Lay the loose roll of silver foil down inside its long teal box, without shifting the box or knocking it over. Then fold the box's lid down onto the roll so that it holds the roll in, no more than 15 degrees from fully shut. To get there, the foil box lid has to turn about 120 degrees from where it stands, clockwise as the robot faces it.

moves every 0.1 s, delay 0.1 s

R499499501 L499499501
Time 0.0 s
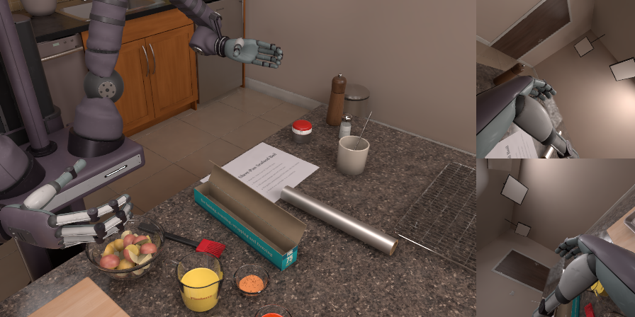C533 R443604385571488570571506429114t515476637i521609641m504609641r487610636l472611618e338557417 L513607543530492405405490471114t515524637i521391641m504391641r487390636l472389618e416546563

hold
Li501500500r500512501l500503502
Li502500500m501500500r501549491l498528508
Li502500500m502500500r502570464l501567494
Lr503557438l505574459
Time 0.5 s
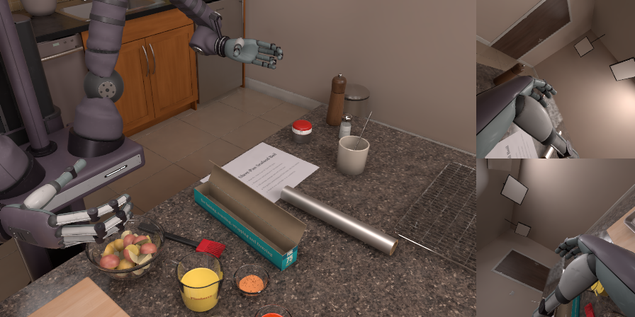C533 R443604385571488570570506429114t515476637i521609641m504609641r487610636l472611618e337557417 L513607543530493405405490471114t515525637i523391641m505391641r489443623l471427625e416546563

Li501500500r502525453l506541441
Ll504509458
L499499500r501500492l501497483
Lt500499500i500501500m500501500r500500494l501499494
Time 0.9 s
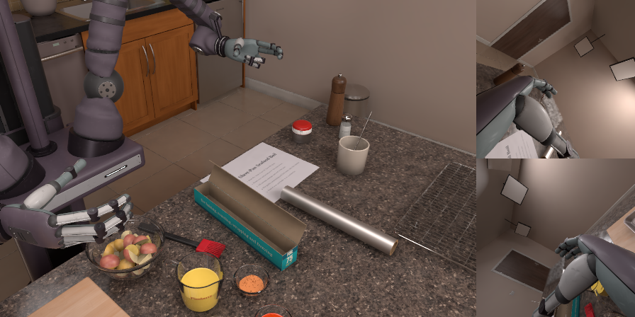C533 R443604385571488570570506429114t515476637i521609641m504609641r487610636l472611618e337557417 L513607543530493405405490471114t515525637i524391641m506391641r491468576l477469567e416546563

L501501493503503496500t500489502i500512500m500512500
L505504481507508490500t500486502
L511508466513514482500t500485502i500511500m500512500
R499499500 L516511454518519475500i500512500m500512500
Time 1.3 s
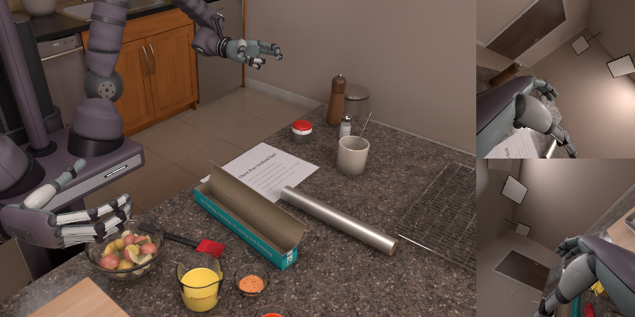C533 R443604385571488570571506429114t515476637i521609641m504609641r487610636l472611618e337557417 L514608538523496403403500477093t515512639i524403641m506403641r491468570l478468563e419547564

L519513445521523470500m500505500
L519514441523525467500i500505500m500505500
L520514438523525467500t500500498m500501500
L519515438524525467500i500503500m500505500r500499499l500500499
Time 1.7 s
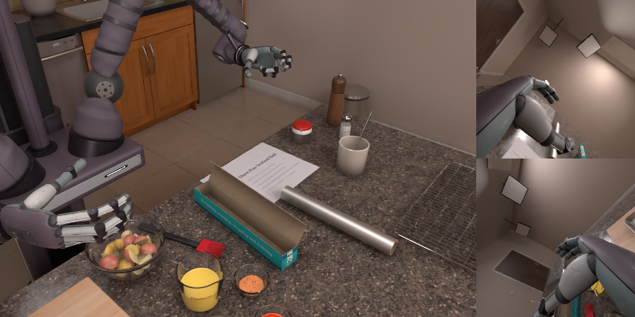C533 R443604385571488570570506429114t515476637i521609641m504609641r487610636l472611618e337557417 L519613523503513401404529501080t515507640i524412641m506411641r491468570l478468563e430551567

L519515438524525467500t500497500i500501500m500502500r500499500
L519515438524525466500t500495501i500503500m500503500r500500499
L519515438523525466500t500488501i500505500m500505499r500500496l500499497
L519516438523525467500t500499500i500501500m500501500r501500500l500500501
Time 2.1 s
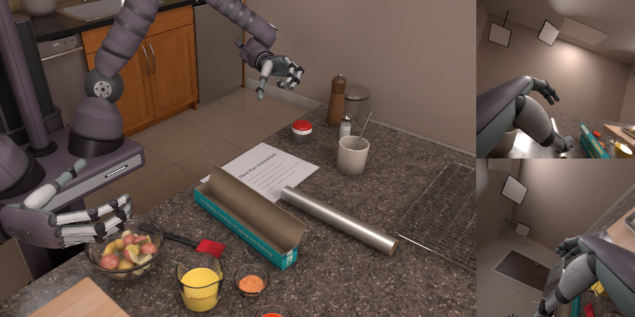C533 R443604385571488570570506429114t515476637i521609641m504609641r487610636l472611618e337557417 L525620502484543411429557540069t515500641i524416641m506416640r491468568l478468561e446559565

L519517439523525467500t500503499i500497500m501497500r500500502
L518518439523524467500
L518519440523524466500m500498500r500500501
L518520441522524466500
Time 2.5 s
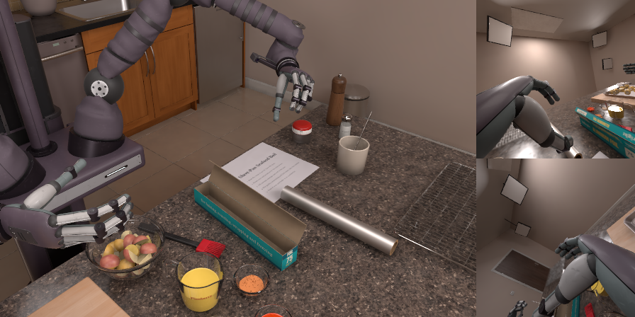C533 R443604385571488570570506429114t515476637i521609641m504609641r487610636l472611618e337557417 L530626486482566427460563567074t515503640i524414641m507413640r491468570l478468563e454564560

L518522443521524466500
L518524444521524466500
L517525446520523466500
L517527448519523466500
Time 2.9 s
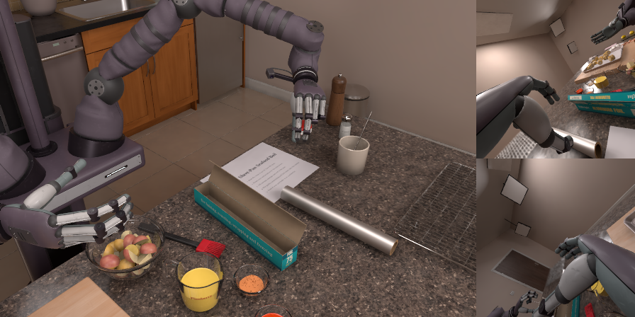C533 R443604385571488570570506429114t515476637i521609641m504609641r487610636l472611618e337557417 L537636467495587451507549587075t515503640i524414641m506413640r491468570l478468563e465571544

L517529451517523466500
L518531453516524466500
L519534457514524467500
L519536461512524467500
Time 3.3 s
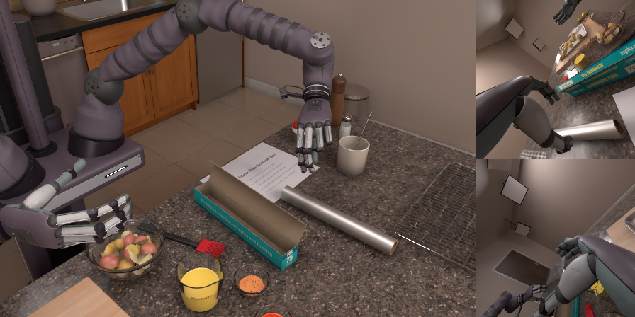C533 R443604385571488570570506429114t515476637i521609641m504609641r487610636l472611618e337557417 L544646453517592465543525587075t515503640i524414641m506413640r491468570l478468563e470578529

L517535468510521470500
L515530475507518475500
L511521483504513482500
L506512491
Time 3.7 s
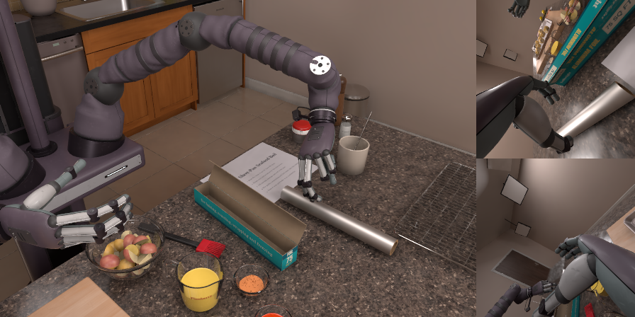C533 R443604385571488570570506429114t515476637i521609641m504609641r487610636l472611618e337557417 L551656445536588468564502577075t515503640i524414641m506413640r491468570l478468563e472585520

hold
L500501500
hold
hold
hold
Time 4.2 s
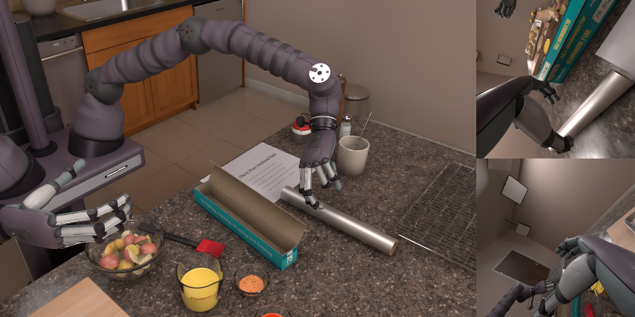C533 R443604385571488570571506429114t515476637i521609641m504609641r487610636l472611618e337557417 L552657443538586468566499575075t515503640i524414641m506413640r491468570l478468563e472586519

hold
hold
L498498502
hold
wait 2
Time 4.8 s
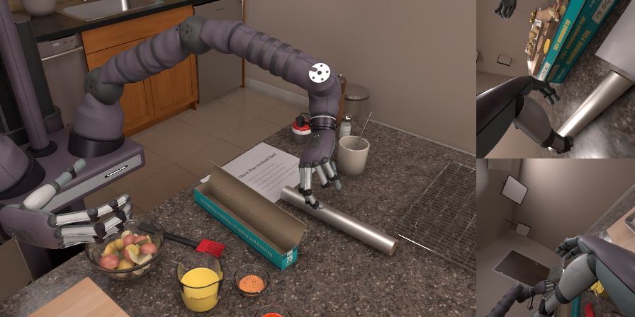C533 R443604385571488570571506429114t515476637i521609641m504609641r487610636l472611618e337557417 L551657444538586468566499575075t515503640i524414641m506413640r491468570l478468563e472585520

hold
L504511498501500500500t500495500i500505500m500505500
L509522495
L512532493t500495500i500505500m500505500
L512535493t500497500i500505500m500505500
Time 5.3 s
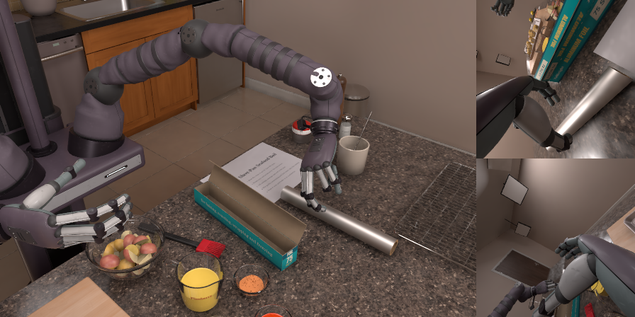C533 R443604385571488570570506429114t515476637i521609641m504609641r487610636l472611618e337557417 L553662443538587468566498575065t515498640i524419641m506418640r491468570l478468563e474590517

L509532494500500499500t500497500i500505500m500505500
L506527495i500505500m500505500
L503517497t499497500i500505500m500505500
L501509499t499497500i500505500m500505500
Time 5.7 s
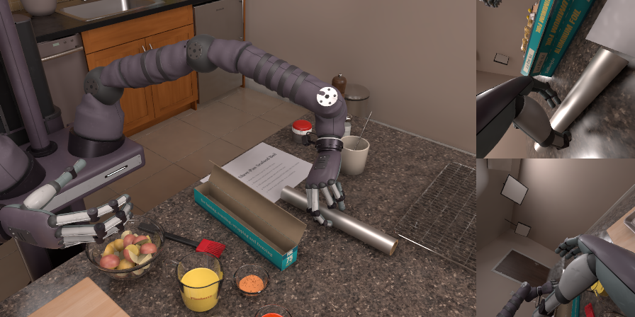C533 R443604385571488570571506429114t515476637i521609641m504609641r487610636l472611618e337557417 L556671441538587468566498575055t515495640i524425641m506425640r491468570l478468563e476597514

Lt500497500i500506500m500505500
L500500501t500496500i500506500m500505500
Lt500496500i500506500m500505500
Lt500496500i500506500m500505500
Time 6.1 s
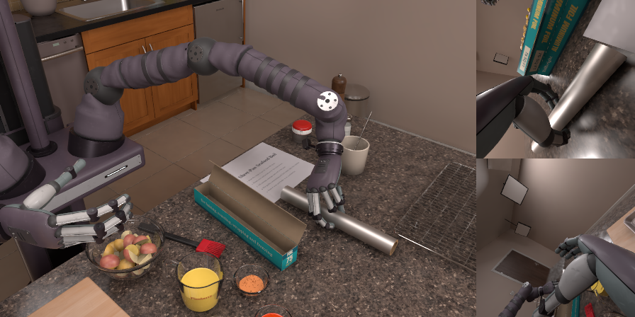C533 R443604385571488570571506429114t515476637i521609641m504609641r487610636l472611618e337557417 L556672441539587468566498575043t515490640i524433641m506431640r491468570l478468563e477598514

Lt500497500i500506500m500505500
Lt500497500i500502500m500505500
Lt500500499i500499500m500505500
Lt500496499i500503499m500501499l500500499
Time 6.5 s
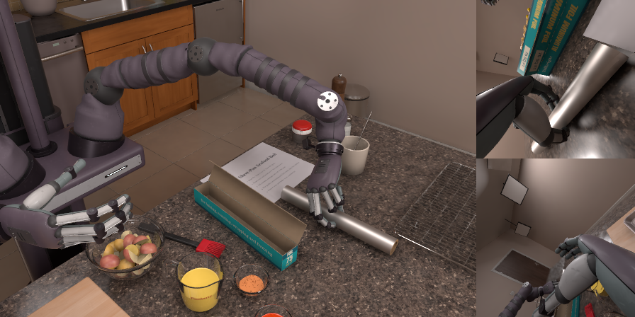C533 R443604385571488570571506429114t515476637i521609641m504609641r487610636l472611618e337557417 L556672441539587468566498575037t515488640i524436641m506436641r491468570l478468563e477598514

Lt500489499i499507498m500504498r500500497l500500497
Lt501482498i499509497m500506497r500500496
Li499509497m500507497l500500497
Lt501482497i499510497m500509497r500500496l500499497
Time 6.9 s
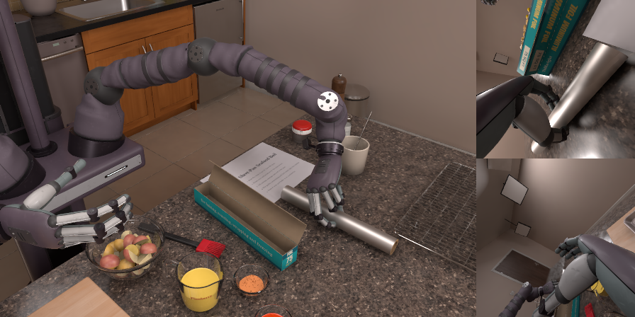C533 R443604385571488570571506429114t515476637i521609641m504609641r487610636l472611618e337557417 L557673441539587468566498575034t515486640i524438641m506436640r491468567l478468560e477598514

Ll500499497
Li498510497r500499497l500499497
Lr500499497l500499497
hold
L499498500r500499497l500499497
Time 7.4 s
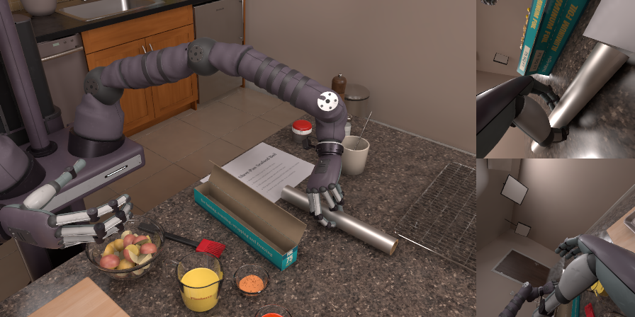C533 R443604385571488570571506429114t515476637i521609641m504609641r487610636l472611618e337557417 L557673441539587468566498575033t515486640i524438641m506437640r491467562l478467555e477598514

hold
Lr500499498l499499498
Lr499498498l499499499
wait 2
L495487503
L492475506
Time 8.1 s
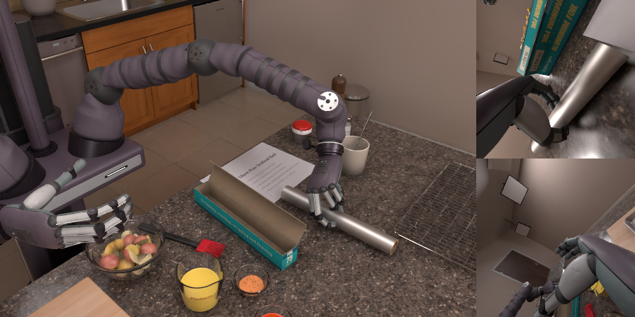C533 R443604385571488570571506429114t515476637i521609641m504609641r487610636l472611618e337557417 L557673440539587468566498575033t515486640i524438641m506437640r490464558l477465552e477598514

L488462508501501499500
L484453510502501498500
L480446509502501498500
L476441508503501497500
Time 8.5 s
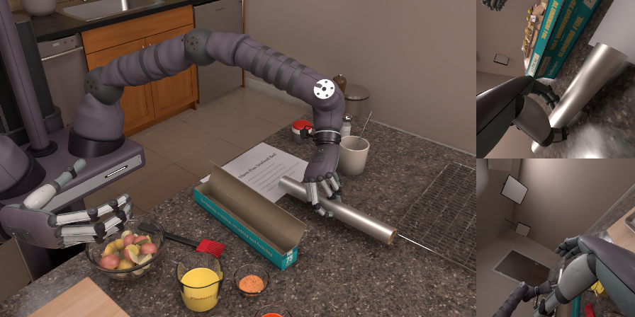C533 R443604385571488570571506429114t515476637i521609641m504609641r487610636l472611618e337557417 L553662443540586469567496574033t515486640i524438641m506437640r490464558l477465552e473587518

L469440506504502497500
L461442503505503496500
L450451498505503495500
L440463494506504494500
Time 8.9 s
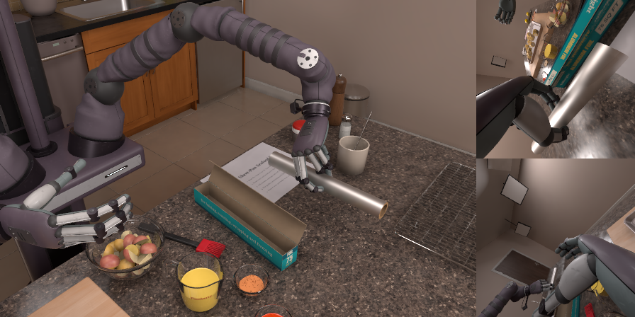C533 R443604385571488570571506429114t515476637i521609641m504609641r487610636l472611618e337557417 L544644444542586471568491573033t515486640i524438641m506437640r490464558l477465552e463572522

L432476491506504494500
L428486488506504494500
L426494487506503494500
L427500485506503494500
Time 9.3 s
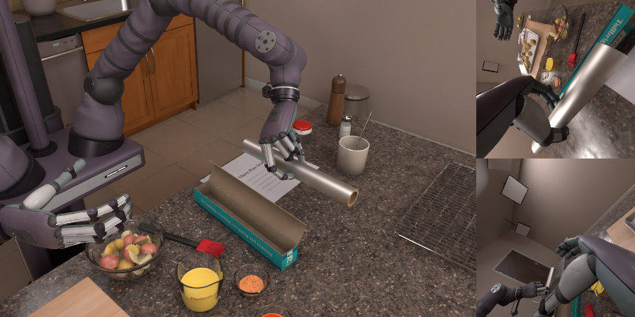C533 R443604385571488570571506429114t515476637i521609641m504609641r487610636l472611618e337557417 L527637442546585475570483570033t515486640i524438641m506437640r490464558l477465552e453561526

L429507484506504494500e465477501
L435513484506504494500
L448517486505503495500
L463518489504502496500
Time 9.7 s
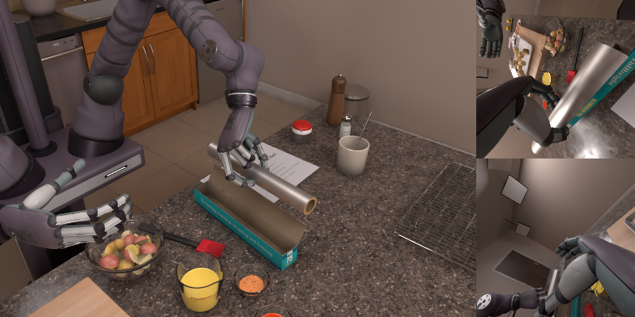C533 R443604385571488570571506429114t515476637i521609641m504609641r487610636l472611618e337557417 L503640436551583479571473565033t515485640i524438641m506436640r490464558l477465552e440552527

L479514493
hold
hold
hold
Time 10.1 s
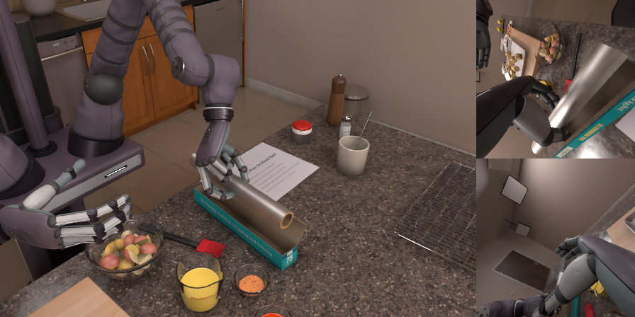C533 R443604385571488570571506429114t515476637i521609641m504609641r487610636l472611618e337557417 L497644433553582480571469563033t515485640i524438641m506436640r490464558l477465552e438552526

hold
L499510502
L500522503500501501500
L501530504499501501500
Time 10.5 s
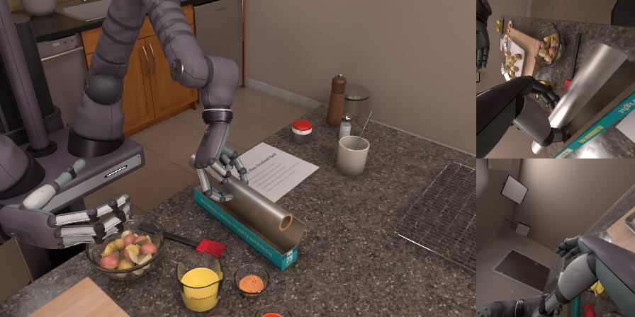C533 R443604385571488570571506429114t515476637i521609641m504609641r487610636l472611618e337557417 L497647434553582480571469563033t515485640i524438641m506436640r490464558l477465552e439552525

L502531504
L501528504
L501524503
L501520503
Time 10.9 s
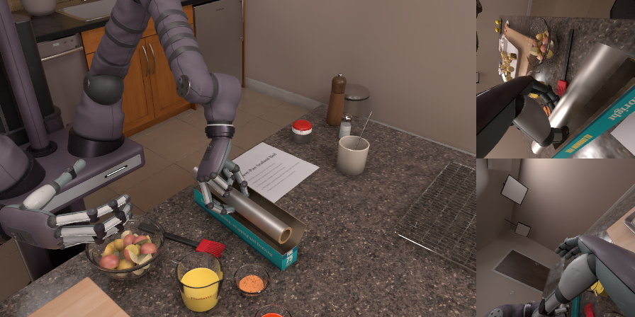C533 R443604385571488570571506429114t515476637i521609641m504609641r487610636l472611618e337557417 L497656434552583479572470563033t515485640i524438641m506436640r490464558l477465552e442555523

L500515502
L500509502
hold
hold
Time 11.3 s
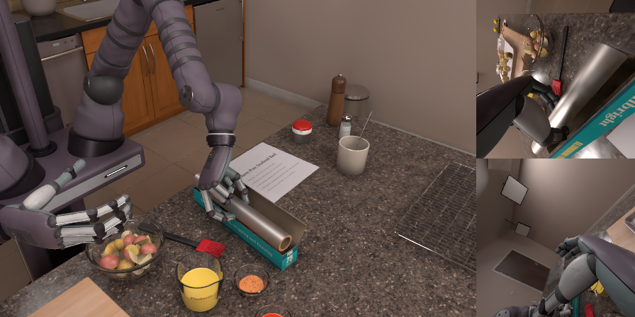C533 R443604385571488570571506429114t515476637i521609641m504609641r487610636l472611618e337557417 L498660435552583479572470563033t515485640i524438641m506436640r490464558l477465552e443556522

hold
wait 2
L500499501t501487498i499508498m500507497
L501498501t500496499i500503499m500502499
Lt500501500i500499500m500499500
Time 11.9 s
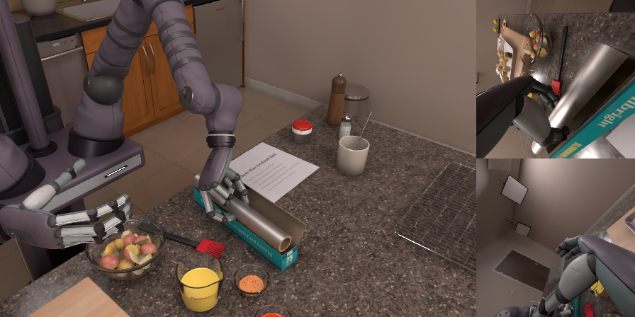C533 R443604385571488570571506429114t515476637i521609641m504609641r487610636l472611618e337557417 L498661435552583479572470563034t516486640i524438641m507436640r490464558l477465552e444556522

L500496501t500503500i500497500m500497500
L499487500499500501500t500505500i499495500m500495500
L498477500498500502500t499504500i499492499m500493500r500502505l501502504
L498468501496500505500t499499500i500494500m500495500r501504508l501503507
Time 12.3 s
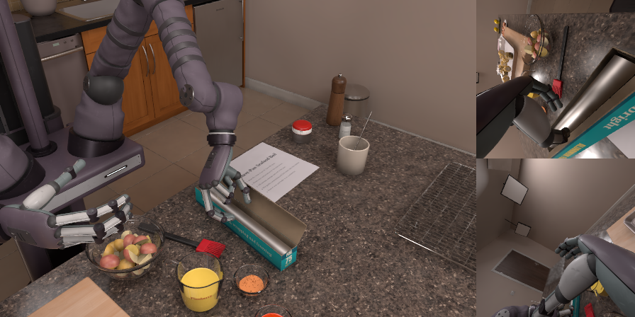C533 R443604385571488570571506429114t515476637i521609641m504609641r487610636l472611618e337557417 L498659434552583479572471563043t516490640i524433641m507432641r490464558l477465552e444556522

L500463502493500507500i500497500m500498500r501503508l501503507
L501467504492500508500r500501506l500501506
L502474504493500507500r500500504
L501484503495500505500t500499500
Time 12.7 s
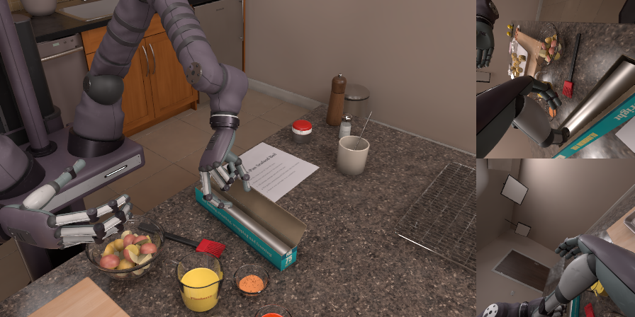C533 R443604385571488570571506429114t515476637i521609641m504609641r487610636l472611618e337557417 L497649435547584473573480565045t515488640i524428641m507428641r491468568l478468561e443554527

Ll500500501
Lr500500501
hold
hold
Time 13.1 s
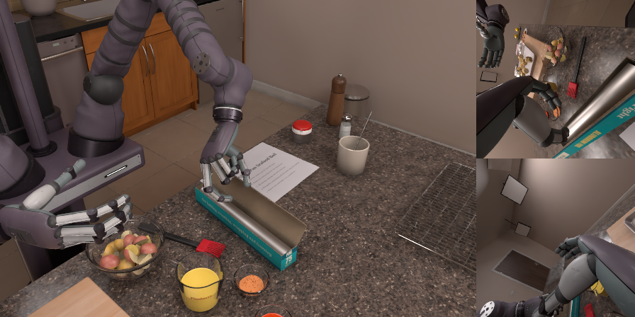C533 R443604385571488570571506429114t515476637i521609641m504609641r487610636l472611618e337557417 L498646435544585471574484565044t515488640i524428641m507428641r491468570l478468563e444554530

hold
hold
hold
L500500502
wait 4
L511497511497501503500
L522496520493501507500
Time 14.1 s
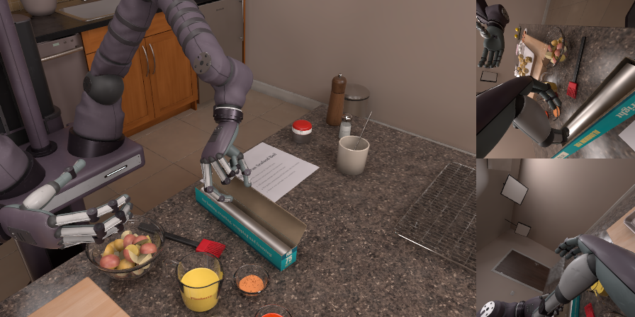C533 R443604385571488570571506429114t515476637i521609641m504609641r487610636l472611618e337557417 L498646435544585470574485565044t515488640i524428641m507428641r491468570l478468563e444554530

L531501527490501510500
L530508527488502512500
L523519521488501512500
L513525512489501511500
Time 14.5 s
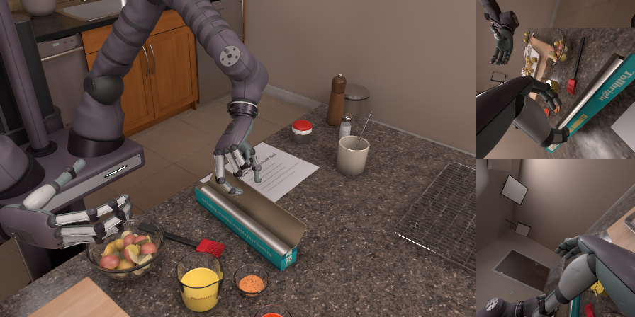C533 R443604385571488570571506429114t515476637i521609641m504609641r487610636l472611618e337557417 L505647441536586463576496565044t515488640i524428641m507428641r491468570l478468563e449557534

L499523501492500508500
L488516492
L480507485497500502500
L477502483
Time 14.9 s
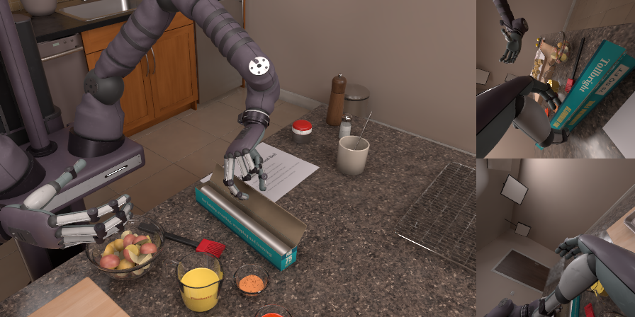C533 R443604385571488570571506429114t515476637i521609641m504609641r487610636l472611618e337557417 L506654442527585455576510565044t515488640i524428641m507428641r491468570l478468563e456563535

L476500481
L476501481e494497490
L475505481
L477510482
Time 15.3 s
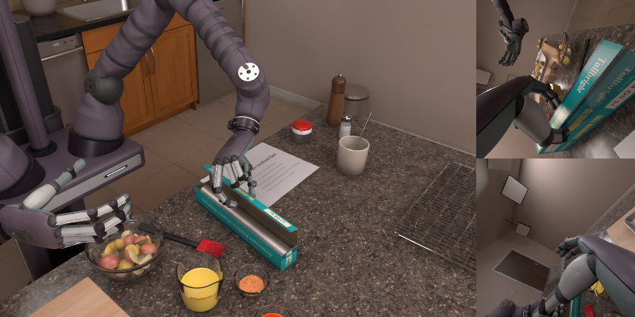C533 R443604385571488570571506429114t515476637i521609641m504609641r487610636l472611618e337557417 L499655436527584454576511564044t515488640i524428641m507428641r491468570l478468563e454562533

L481514485
L485516489
L490516493
L493514496
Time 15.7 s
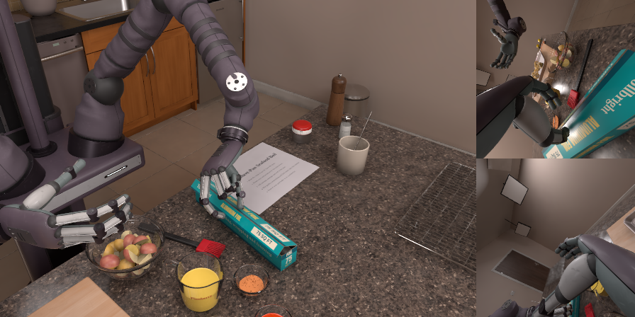C533 R443604385571488570571506429114t515476637i521609641m504609641r487610636l472611618e337557417 L493658431527585454576511564044t515488640i524428641m507428641r491468570l478468563e455562531

L496510498
hold
hold
Lt502500500
